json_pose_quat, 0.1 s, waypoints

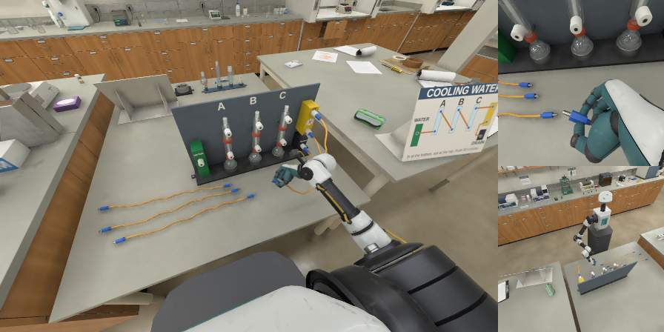R 422 -276 103, -10 67 -74, 91 -24 -34, 3, tips 17 33 107, 18 58 107, 6 45 63, -10 43 56, -22 42 51. Base. Head -19 49. Camera 75 -30 708, 61 -22 -77, -33 -94 0
{"arm": {"position": [0.422, -0.276, 0.103], "rotation": [0.327, -0.772, -0.521, -0.158], "gripper": 0.003, "thumb": [0.017, 0.033, 0.107], "index": [0.018, 0.058, 0.107], "middle": [0.006, 0.045, 0.063], "ring": [-0.010, 0.043, 0.056], "little": [-0.022, 0.042, 0.051]}, "base": [0.000, 0.000, 0.000], "head": [-0.336, 0.849]}

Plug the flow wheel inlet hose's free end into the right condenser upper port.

{"arm": {"position": [0.449, -0.296, 0.124], "rotation": [0.369, -0.812, -0.423, -0.158], "gripper": 0.000, "thumb": [0.018, 0.043, 0.101], "index": [0.020, 0.048, 0.103], "little": [-0.021, 0.041, 0.051]}, "head": [-0.350, 0.849]}
